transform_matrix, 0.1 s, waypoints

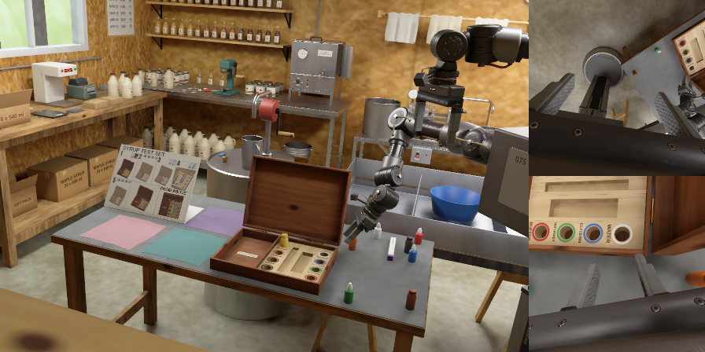R 332 -556 121, 51 -26 -82, -46 -89 0, 49. L 452 -69 654, 0 0 -100, 0 -100 0, 110. Base. Camera 1311 874 924, -38 -87 -32, -92 38 6
right matrix: 0.729 -0.460 0.506 0.332 -0.378 -0.888 -0.263 -0.556 0.570 0.000 -0.821 0.121; gripper: 0.049
left matrix: 1.000 -0.002 -0.003 0.452 -0.002 -1.000 0.003 -0.069 -0.003 -0.003 -1.000 0.654; gripper: 0.110
base: 0.000 0.000 0.000

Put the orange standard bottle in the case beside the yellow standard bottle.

right matrix: 0.755 -0.391 0.526 0.307 -0.322 -0.920 -0.223 -0.557 0.571 -0.001 -0.821 0.119
left matrix: 1.000 -0.002 -0.002 0.452 -0.002 -1.000 0.003 -0.070 -0.002 -0.003 -1.000 0.654
base: 0.000 0.000 -0.001
